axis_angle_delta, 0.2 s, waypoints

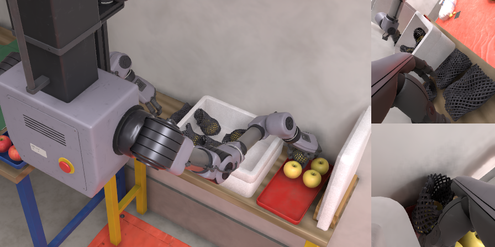R 662 -416 42, 9 0 -100, 62 -78 5, 59, tips 15 7 124, 24 81 125, 5 82 125, -12 43 56, -28 40 51. L 498 142 101, 26 0 -97, 0 100 0, 82, tips 15 2 124, 25 -95 126, 5 -95 126, -11 -40 66, -27 -38 59. Base. Camera -653 -692 1376, 63 36 -69, 53 -85 3

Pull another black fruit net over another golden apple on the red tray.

right position: 0.0 0.0 3.2; gripper: 4.4; thumb: 0.1 1.5 -0.1; index: -0.1 -0.8 -0.1; middle: 0.0 -0.8 -0.2; ring: 0.0 0.0 0.0; little: 0.0 0.0 0.0
left position: 0.0 0.0 0.0; thumb: 0.0 0.0 0.0; index: 0.0 0.0 0.0; ring: 0.0 0.0 0.0; little: 0.0 0.0 0.0
